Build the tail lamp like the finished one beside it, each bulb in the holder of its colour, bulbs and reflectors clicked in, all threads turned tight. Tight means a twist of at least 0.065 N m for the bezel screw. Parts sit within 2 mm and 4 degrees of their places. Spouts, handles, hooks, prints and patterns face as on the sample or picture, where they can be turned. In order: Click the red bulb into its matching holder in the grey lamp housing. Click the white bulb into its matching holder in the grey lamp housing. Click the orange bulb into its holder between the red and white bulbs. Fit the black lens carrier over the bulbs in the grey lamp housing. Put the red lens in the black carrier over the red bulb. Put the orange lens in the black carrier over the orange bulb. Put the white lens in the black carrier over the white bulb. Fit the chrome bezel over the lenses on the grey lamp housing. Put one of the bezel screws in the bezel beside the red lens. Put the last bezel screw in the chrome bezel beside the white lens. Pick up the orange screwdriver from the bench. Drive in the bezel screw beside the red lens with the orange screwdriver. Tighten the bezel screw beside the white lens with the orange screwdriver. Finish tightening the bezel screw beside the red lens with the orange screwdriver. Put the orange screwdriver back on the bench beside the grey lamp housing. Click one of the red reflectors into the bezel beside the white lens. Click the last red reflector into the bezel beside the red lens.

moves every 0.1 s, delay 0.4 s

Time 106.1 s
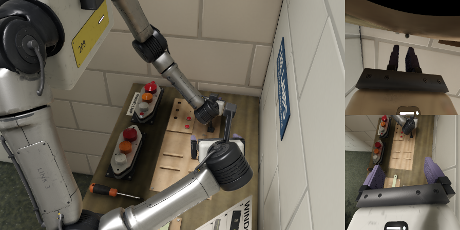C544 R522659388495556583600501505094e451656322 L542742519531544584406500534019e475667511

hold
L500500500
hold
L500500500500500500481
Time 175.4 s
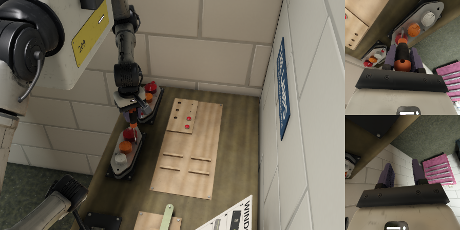C544 R416726381468590530433500426044e412641300 L460707459500600501410500456031e450658539

hold
hold
hold
hold
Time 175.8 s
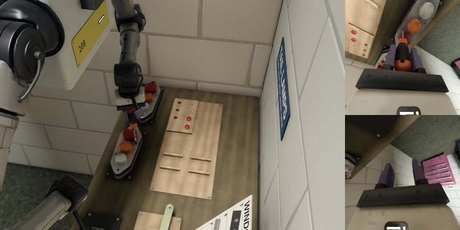C544 R416726381468590530433500426044e411641300 L461707459500600501403500478031e455657540

hold
L500501500
L500502500500504500500
L500502499500523500500
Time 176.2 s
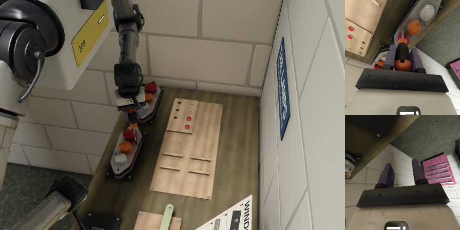C544 R416726381468590530433500426044e412641300 L460707459500600500404500472031e454657540

L500502499500544500500
L501502499500556500500
L501502500499558500500
L500502500499559500500
L500502499499559500500
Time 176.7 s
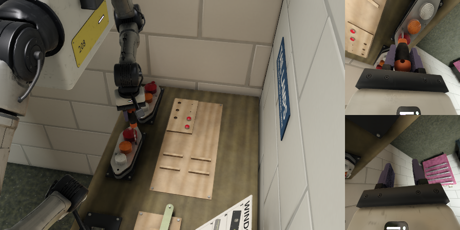C544 R416726381468590530433500426044e412641300 L460707459500600501401500484031e456657540

L500502498500559500500
L500502499500559500500
L499502499499559500500
L499502499499557501500
